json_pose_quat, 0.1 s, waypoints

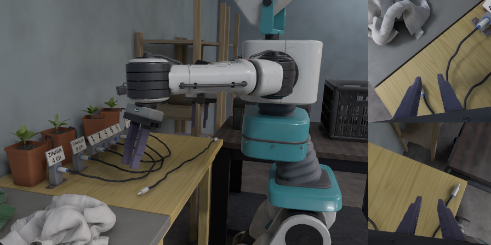R 364 -287 89, 10 -28 -95, -97 -25 -3, 36. L 430 245 89, 17 28 -94, 85 -52 0, 36. Base. Camera 28 1024 413, 29 -93 -23, -95 -30 1
{"right": {"position": [0.364, -0.287, 0.089], "rotation": [0.078, 0.780, -0.608, 0.128], "gripper": 0.036}, "left": {"position": [0.430, 0.245, 0.089], "rotation": [0.083, -0.861, -0.481, -0.145], "gripper": 0.036}, "base": [0.000, 0.000, 0.000]}

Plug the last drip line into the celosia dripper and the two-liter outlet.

{"right": {"position": [0.319, -0.328, 0.075], "rotation": [0.104, 0.701, -0.696, 0.114]}, "left": {"position": [0.397, 0.240, 0.074], "rotation": [0.095, -0.814, -0.557, -0.138]}, "base": [0.001, 0.000, 0.000]}
